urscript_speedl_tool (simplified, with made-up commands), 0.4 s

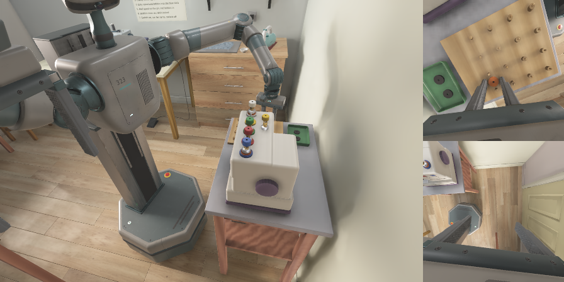R -249 221 188, 0 100 0, -44 0 -90, 128. L 245 666 871, 0 100 0, -87 0 49, 38. Base. Camera 693, -5 66 75, 100 7 0

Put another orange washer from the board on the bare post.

right: speedl(in_tool([0.000, 0.000, 0.000, 0.00, 0.00, 0.00]), a=5)
right: rq_move(0)
left: speedl(in_tool([0.001, 0.000, -0.002, -0.01, 0.00, 0.00]), a=5)
left: rq_move(209)
set_base([0.000, 0.000, 0.000])
